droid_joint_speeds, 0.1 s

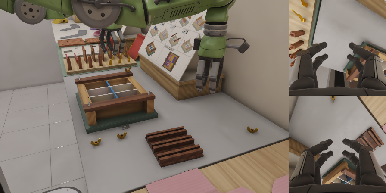R joints 4 30 27 42 137 123 -87, 625 -227 133, 0 -1 -100, -75 -66 0, 25, tips 18 -21 146, 18 21 147, -18 21 147, -18 -21 146. L joints 8 -20 66 62 127 138 -129, 463 259 137, 1 -1 -100, 37 -93 1, 54, tips 19 35 146, 18 -35 146, -18 -35 147, -18 35 146. Torso joints 790. Base. Camera 221 -720 407, 33 83 -45, 93 -38 -1

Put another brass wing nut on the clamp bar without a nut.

[-0.06, -0.13, 0.13, 0.09, -0.10, 0.12, -0.01, 0.80, 0.000, 0.000, 0.000, 0.000, 0.000, 0.000, 0.000, 0.000, 0.000, 0.000, 0.000, 0.000, 0.09, -0.06, 0.02, 0.04, 0.04, -0.01, -0.08, 0.57, 0.000, 0.000, 0.000, 0.000, 0.000, 0.000, 0.000, 0.000, 0.000, 0.000, 0.000, 0.000, 0.000, 0.190, -0.160, 0.01]
